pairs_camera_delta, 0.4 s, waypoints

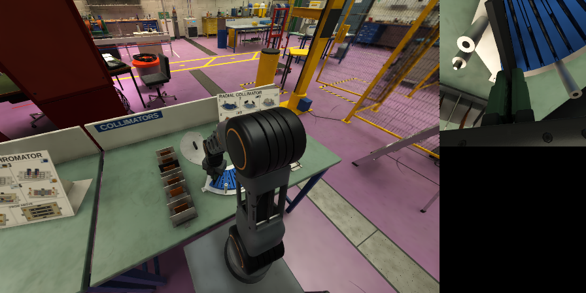R -23 135 695, 0 71 71, 92 28 -28, 4. Base. Camera 675, 0 -71 -71

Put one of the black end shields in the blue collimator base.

position x=+0 y=+7 z=+7 rotation rx=+0.1 ry=+0.0 rz=+0.0 grip=-4 | base forward=+0 left=+0 turn_left=+0.0
